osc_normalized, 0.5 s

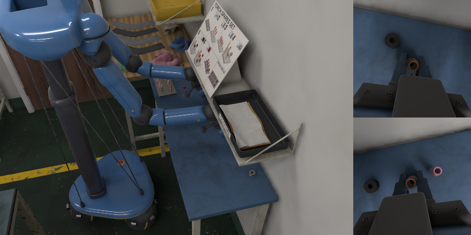R 624 -397 24, 50 -7 -86, -14 -99 0, 22. L 655 -76 22, 49 -7 -87, -14 -99 0, 22. Base. Camera 18 -1366 1196, 23 70 -68, 94 -35 -4

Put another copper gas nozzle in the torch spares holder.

[-0.300, 0.044, 0.099, 0.000, 0.000, 0.000, 1.00, -0.296, 0.071, 0.111, 0.000, 0.000, 0.000, 0.99, 0.000, 0.000, 0.000]
